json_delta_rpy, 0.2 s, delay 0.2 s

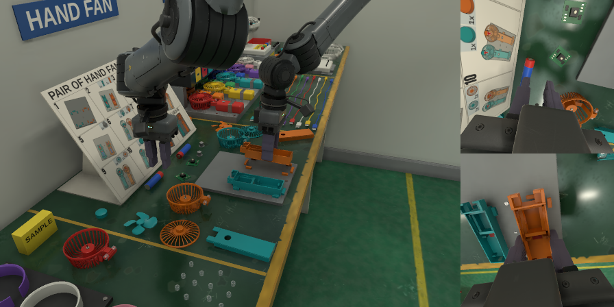R 109 -60 57, 2 11 -99, -1 -99 -11, 40. L 354 83 66, 0 0 -100, -100 -4 0, 25. Base. Camera -68 736 524, 29 -81 -50, -94 -33 -2

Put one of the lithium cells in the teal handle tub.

{"right": {"grip": 0.36}, "left": {"position": {"x": 1.4, "y": 0.2, "z": 0.1}}}
